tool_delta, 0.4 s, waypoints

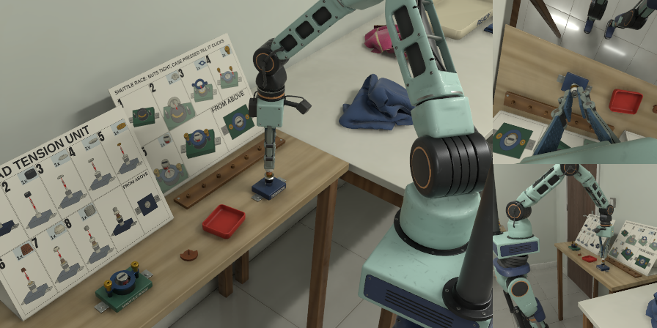R 56 936 1282, 0 100 -1, -9 -1 -100, 14. Base. Camera 1035, 0 60 80, 100 0 0

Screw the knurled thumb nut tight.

R500500500500500500517 B500500500
